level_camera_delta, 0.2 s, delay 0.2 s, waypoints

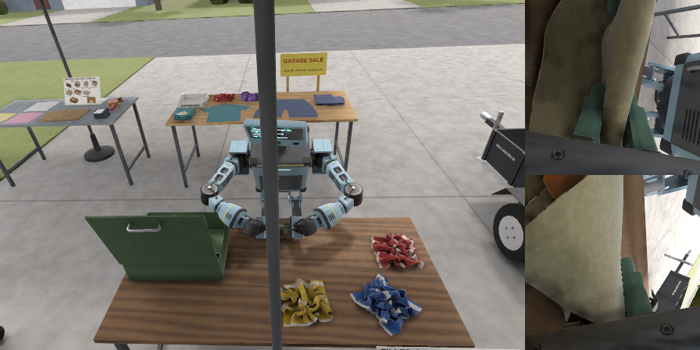R -16 1232 1303, 43 63 65, 2 -73 69, 18. L 77 1234 1302, -47 60 65, 3 -72 69, 18. Base. Camera 1265, -3 56 83, 100 5 0

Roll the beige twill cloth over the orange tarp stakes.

R500498496500500500513 L500498497500500500513 B500500500
